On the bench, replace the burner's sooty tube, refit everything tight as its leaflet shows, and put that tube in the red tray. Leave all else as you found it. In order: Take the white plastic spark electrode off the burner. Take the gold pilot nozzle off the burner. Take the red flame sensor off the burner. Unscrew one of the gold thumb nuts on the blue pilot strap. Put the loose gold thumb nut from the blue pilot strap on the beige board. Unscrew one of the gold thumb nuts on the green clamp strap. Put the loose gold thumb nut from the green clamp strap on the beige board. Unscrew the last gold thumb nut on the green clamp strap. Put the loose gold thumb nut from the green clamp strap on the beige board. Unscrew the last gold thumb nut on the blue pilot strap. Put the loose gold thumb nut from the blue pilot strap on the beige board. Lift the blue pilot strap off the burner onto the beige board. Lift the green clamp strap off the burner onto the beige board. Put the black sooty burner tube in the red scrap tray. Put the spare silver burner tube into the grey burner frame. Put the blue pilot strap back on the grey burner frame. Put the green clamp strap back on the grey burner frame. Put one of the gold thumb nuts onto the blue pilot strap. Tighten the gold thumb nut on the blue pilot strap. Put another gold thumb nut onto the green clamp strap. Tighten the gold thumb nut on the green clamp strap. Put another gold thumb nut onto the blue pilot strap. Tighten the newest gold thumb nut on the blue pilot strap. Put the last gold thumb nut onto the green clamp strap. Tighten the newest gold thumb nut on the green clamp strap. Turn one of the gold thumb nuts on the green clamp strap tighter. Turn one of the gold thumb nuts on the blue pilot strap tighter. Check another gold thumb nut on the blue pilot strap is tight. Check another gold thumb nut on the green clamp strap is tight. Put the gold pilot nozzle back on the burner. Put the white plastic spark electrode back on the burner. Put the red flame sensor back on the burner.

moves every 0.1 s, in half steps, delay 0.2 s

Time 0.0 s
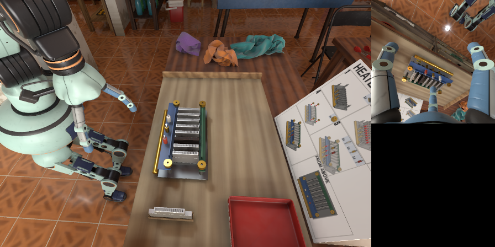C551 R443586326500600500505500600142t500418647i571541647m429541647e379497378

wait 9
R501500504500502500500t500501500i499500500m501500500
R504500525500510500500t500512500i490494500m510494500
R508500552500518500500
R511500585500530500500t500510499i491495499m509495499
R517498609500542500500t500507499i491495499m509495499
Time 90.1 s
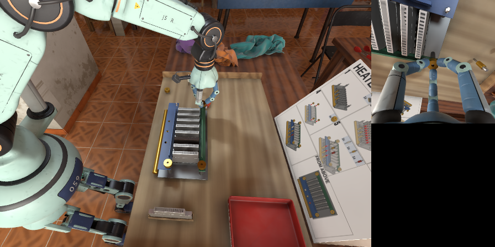C551 R510619374500600500515500599018t500483645i515509646m485509646e437522342

R500502500500390500500
R500500500500392500500
R500500500500390500500
R500502500500392500500
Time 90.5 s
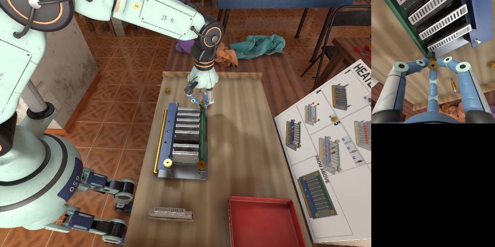C551 R510619374500600500446500584018t500483646i515508646m485509646e437521342

R500502500498392500500t500504498i494495497m506498497
R502502500498392500500
R500502500500400500500
R500500500500438500500
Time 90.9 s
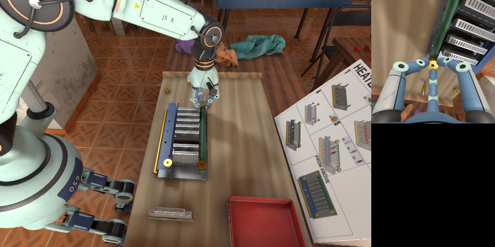C551 R510619374500600500402500518018t500483646i515508646m485509646e437522342

R500500500500478500500
hold
hold
R500498500t500504499i495496498m505497498
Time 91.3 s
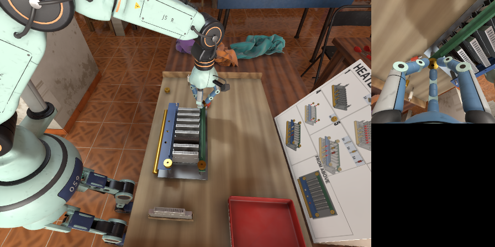C551 R510619374500600500402500479019t500482645i515508646m486509646e437522342

R500494500500508500500t500501499i498499499m502499499
R500492500500544500500t500499500i501501500m499501500
R500492502500586500500t500497500i502502500m497501500
R500496502500604500500t500497501i504503501m496502501
R500498500500606500500t500498501m497501501
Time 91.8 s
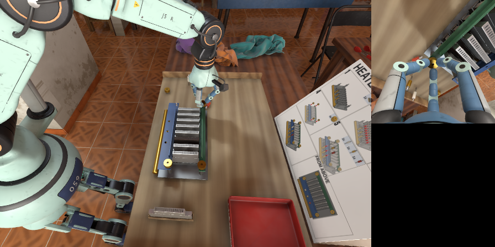C551 R510618374500600500400500494016t500483645i514507646m487508645e437521342

R502500500500606500500t500498501m498501501
R502500500500606498500m498501501
R500500500500606498500
R500500500502608500500
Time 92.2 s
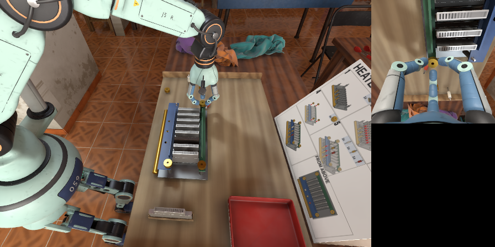C551 R510617374500600500426500567024t500480646i518510647m483510646e437521342

R500500500502608500500
R500500500500606500500
R500500500500606500500
R500502500502608500500
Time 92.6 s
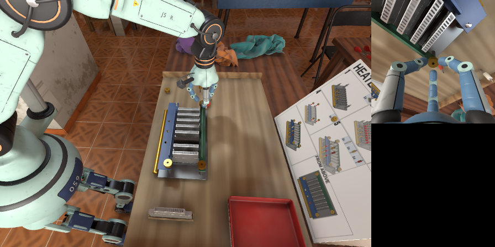C551 R510617374500600500499500600026t500479646i518510647m482511647e437521342

R500500500502608500500
R500500500500608500500
R500500500500606500500
R500500500502606500500
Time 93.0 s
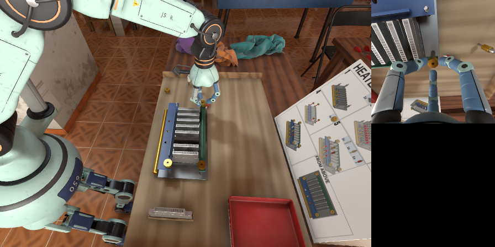C551 R510617374500600500572500570026t500479646i518510647m482511647e437521342

R500500500502608500500
R500500498500606500500
R500500500500606500500
R500500500502606500500
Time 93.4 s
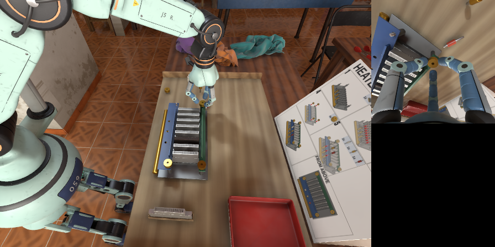C551 R510617374500600500600500496026t500479646i518510647m482511647e437521342

R500500500502608500500
R500500500500606500500
R500504500500608500500
R500508500500600500500
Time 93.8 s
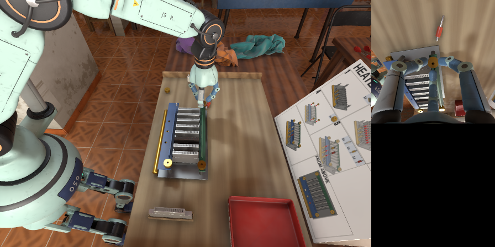C551 R510617374500600500566500425026t500479646i518510647m482511647e437521342

R500508500500562500500
R500506500
hold
R500502500500500500500
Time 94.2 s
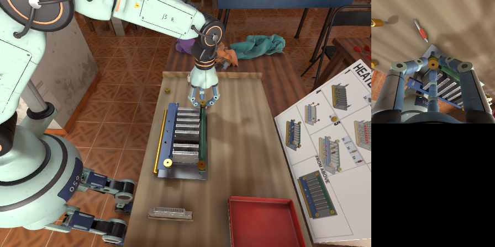C551 R510618374500600500504500400026t500479646i518510647m482511647e437522342

R500500500
hold
Rt500505500i495498500m504497500
R500500500500496500500
R500500500500494500500t500505500i495497500m505497500
R500502500500494500500t500501500i498498499m503499499
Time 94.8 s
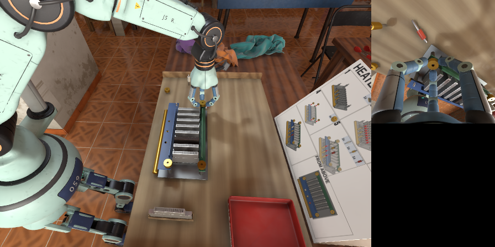C551 R510619374500600500503500400025t500480646i518510647m482510647e437522342

R500502500500490500500t500504497i494496496m507496496
R500502500500478500500t500508496i490494494m511494494
R500502500500460500500t500509496i489493494m512494494
R498500500500430500500
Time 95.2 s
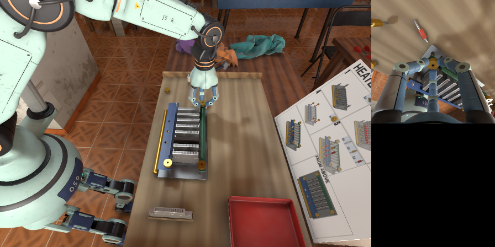C551 R510619374500600500509500400020t500482647i515509647m484509647e437522342

R498500500500402500500
R500502500500392500500i490492495
R500502500500390500500
R500500500498386500500
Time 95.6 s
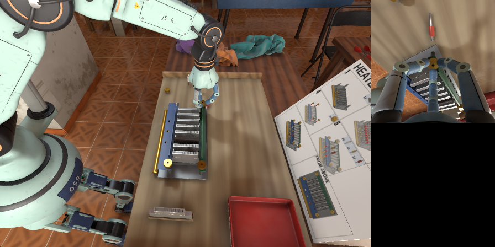C551 R510619374500600500556500417018t500483646i514509646m485509646e437521342

R500500500498388500500
R500502500500388500500
R500502500500388500500
R500502500498388500500
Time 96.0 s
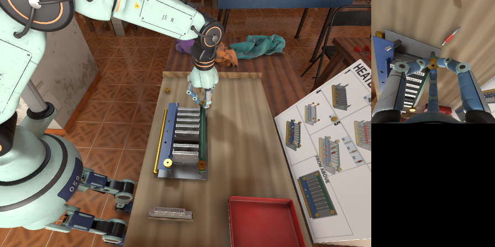C551 R510619374500600500600500497018t500483646i514509646m485509646e437521342

R500502500498390500500
R500500500500386500500
R500500500500386500500
R500502500498388500500
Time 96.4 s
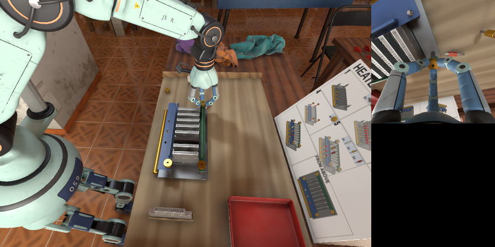C551 R510619374500600500568500573018t500483646i514509647m485509646e437521342

R500502500498388500500
R500502500498388500500
R500502500500388500500i491491494m510494494
R500502500500388500500
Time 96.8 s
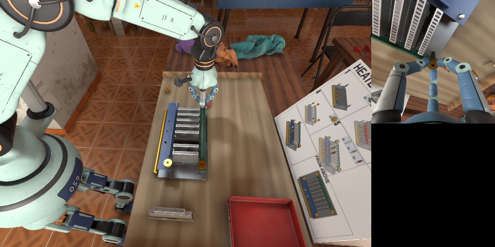C551 R510619374500600500500500600018t500483646i514509646m485509646e437521342

R500502498500388500500
R500500500498388500500
R500500500498388500500
R500502500500388500500
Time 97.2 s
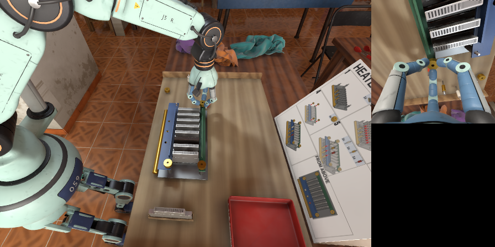C551 R510619374500600500425500566018t500483646i514509646m485508646e437521342

R500502500500396500500
R500500500500436500500
hold
Rt500507497i493493496m508495497
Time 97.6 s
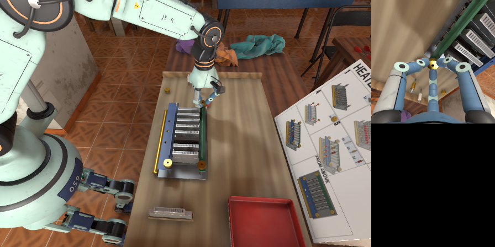C551 R510619374500600500401500484018t500483646i514509646m485508646e437521342

R500502500500500500500t500506498i495494497m506496498
Rt500506497
Rt500505498i496495498m505497498
R502498500t500502499i498498499m502499499
R502494500500506500500t500499500i501501500m499501500
R500492500500538500500t500497500i503502500m497502500
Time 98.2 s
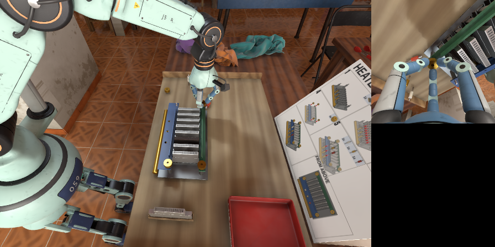C551 R510619374500600500402500479019t500482647i515509647m485508646e437521342

R500492500500572500500
R500496502500586500500t500497500
R500500502500588500500i502501500
R500500500500588500500
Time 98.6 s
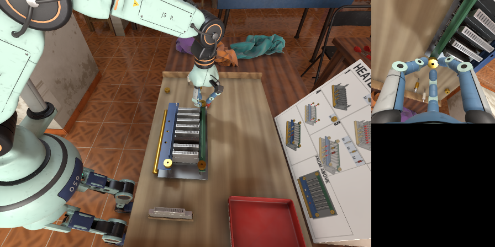C551 R510617374500600500401500516025t500479647i517510647m482510646e437521342

R500500500500590500500m499500500
R500504500500590500500
R500508500500584500500
R500512500500552500500
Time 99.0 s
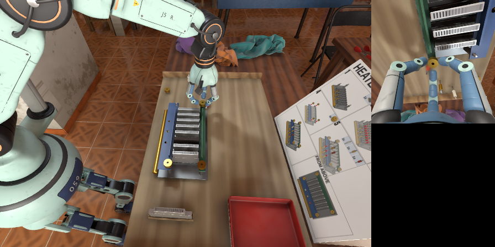C551 R510617374500600500433500574027t500478646i519511647m482511647e437521342

R500512500
R500508500
hold
hold
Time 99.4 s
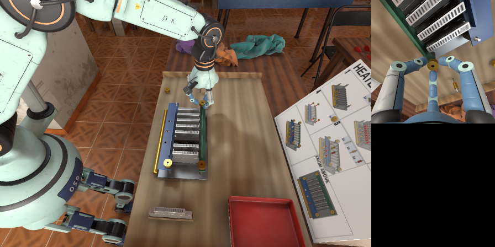C551 R510620374500600500459500591027t500478646i519511647m481511647e437522342

hold
R500500500500496500500t500505500i496497500m504498500
R500500500500494500500
R500500500500494500500t500505500i496497500m504498500
R500500500500492500500t500499500i499500500m505498500
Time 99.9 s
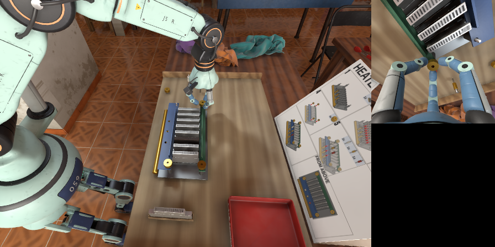C551 R510620374500600500457500590024t500480647i517510647m483510647e437522342

R500502500500478500500t500503498i496498498m504498498
R500502500500460500500t500508496i490494495m509495495
R500500500500432500500t500509496m510495494
R500500500500408500500
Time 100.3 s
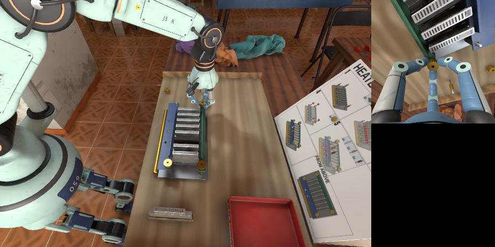C551 R510620374500600500446500584021t500481647i516510647m484508647e437522342

R500500500500396500500t500508497i490494495
R500498500500402500500t500509496i489493494m511494494
R500496500500438500500t500510496i487493493m512493494
R500494500t500511495m513492493
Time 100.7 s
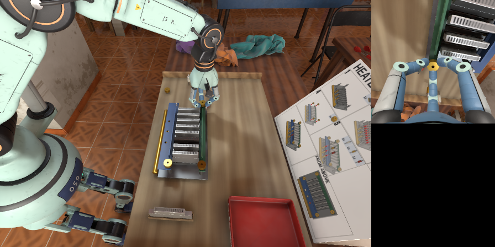C551 R510620374500600500403500523019t500482646i515508646m485509646e437522342

R500492500i487493493
R500490500t500509496i489494494m511493494
Rt500507497i491495495m509495495
Rm509495496
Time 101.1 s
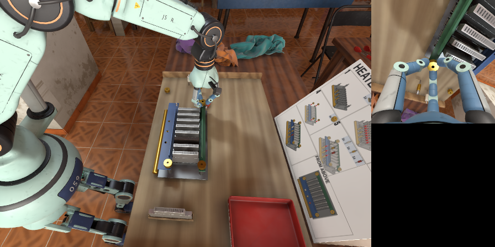C551 R510618374500600500401500514018t500483646i515508646m485509646e437521342

hold
hold
R500488500
R499476502500506500500
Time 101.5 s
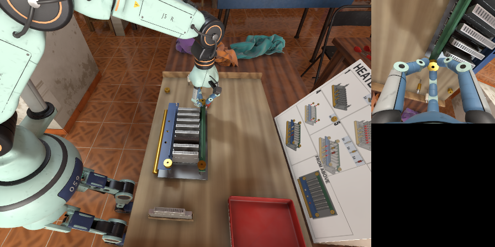C551 R510618374500600500401500514019t500482646i515509646m485509646e437521342

R486470520500538500500
R474472539500576500500
R466480554500600500500t500508497i491494496m510494495
R461490559500608500500t500509497i489493495m512493494
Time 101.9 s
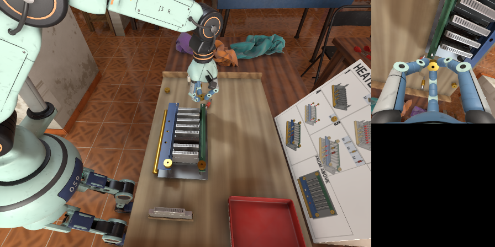C551 R508613377500600500406500534019t500482646i515509646m485509646e435520342

R461496561502612500500t500510496i488493494m513492493
R463498558502614500500i487492493
R462500556500614502500
R462502556500614502500
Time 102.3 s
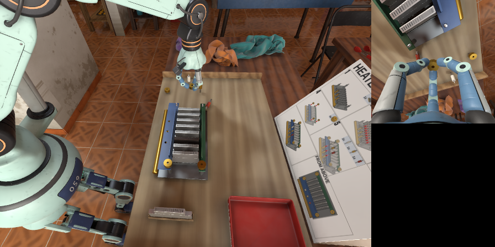C551 R499611391501600500471500596019t500483647i515508646m485509646e430517347

R464508556502614500500
R464516554502614500500
R469530549502614500500
R473546543502616500500
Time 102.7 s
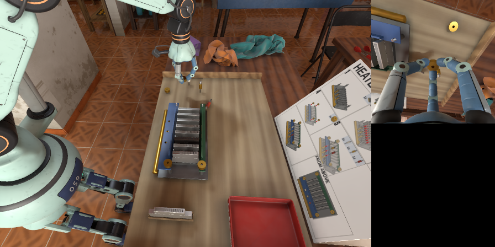C551 R492612402500600500544500590019t500483647i515508646m485509646e428517351

R480562529502614501500
R488572517502606501500
R494566510500568500500
R499552502
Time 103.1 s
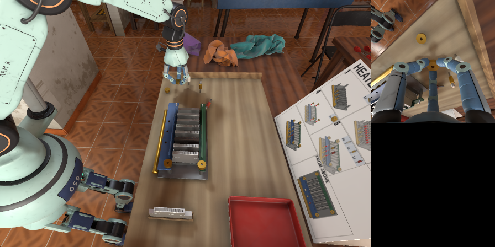C551 R486625410500600500599500516019t500483647i515508646m485509646e430522358

R500534500
R500520500502500500500
hold
hold
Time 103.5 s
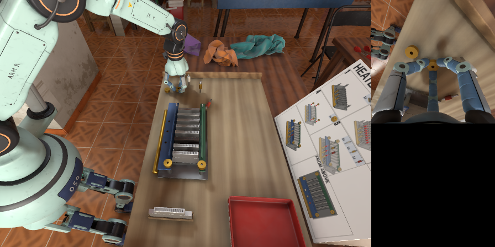C551 R486633410500600500600500505019t500483647i515508646m485509646e432525360

hold
R500500500500498500500t500508496i490495495m510493494
Rt500503499i497498499m503498499
R500500500500500500500t500499500i501500500m499501500
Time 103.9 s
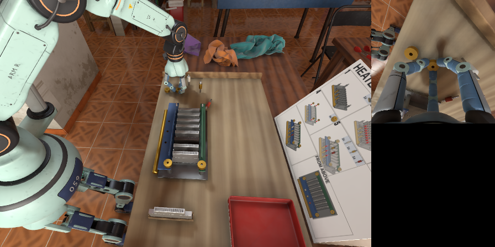C551 R486634410500600500600500505018t500483646i515508646m485509646e432525360

R500496500500504500500t500497500i503501500m497502500
R500474500500502500500t500496500i503501500
R501446498500504500500m498501500
R504418483500532500500i502501500
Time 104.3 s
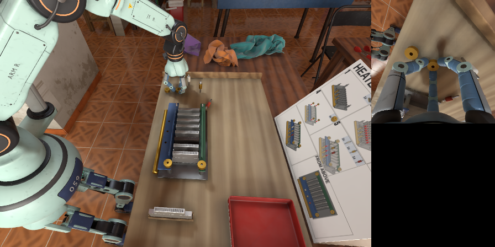C551 R486632410500600500600500505024t500480647i517509646m482510646e431524360

R507406461500564500500i501501500
R515424424500584500500
R521452390500596500500m499501500
R525478375500602500500
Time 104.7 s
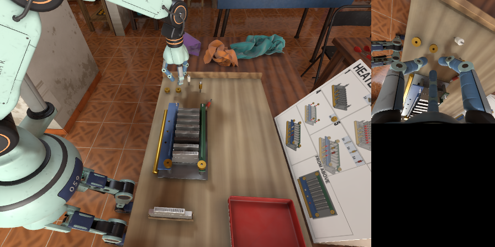C551 R487616404500600500596500472027t500478647i519510647m481511646e428518355

R528494368500608500500
R527500366500612502500
R528500368499612502500
R527500366498614500500
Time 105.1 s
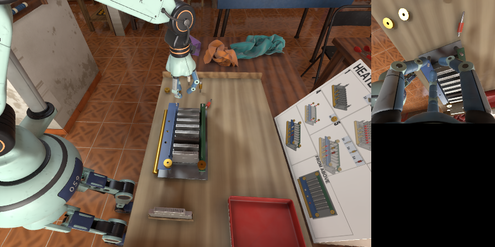C551 R493611377500600501548501412028t500478647i519511647m481511646e424510341

R527502366498614499500
R527500364498612500500
R527500366498608500500
R528502368498602500500
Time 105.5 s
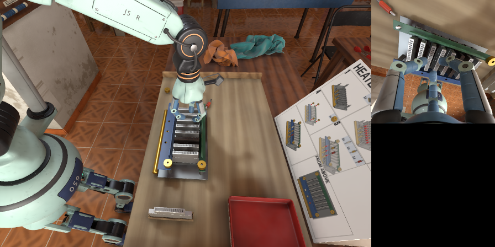C551 R498612347500600501464501407028t500478647i519511647m481511646e424508330

R527506372498596500500
R522514394498580499500
R516524422498558499500
R509534461498530500500
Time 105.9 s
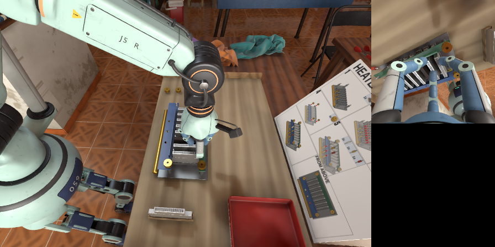C551 R504612319500600501410500457028t500478647i519511647m481511646e427509320

R505536488
R502524500
hold
hold
